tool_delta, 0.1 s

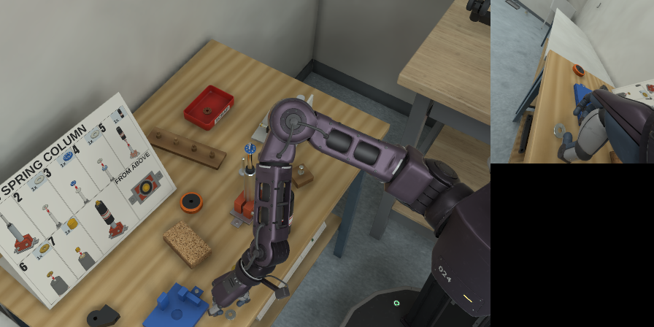R -33 1250 525, 0 100 0, -91 0 -42, 20, tips 13 17 90, 14 62 91, 5 37 63, -8 34 55, -18 33 50. Base. Camera 1283, 0 80 59, 100 0 0

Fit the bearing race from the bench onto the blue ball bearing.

R500501506500500500501t500500500i500500500m500500500r500500500l500500499 B500500500
